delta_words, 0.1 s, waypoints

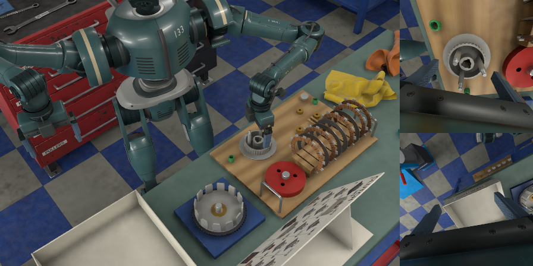R -426 845 735, 0 100 0, 91 0 41, 110. L 132 1088 968, -1 100 0, 33 0 -94, 110. Base. Camera 2032, -4 74 67, 100 6 0

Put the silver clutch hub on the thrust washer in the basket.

L down 42 tipaway 0 B500500500
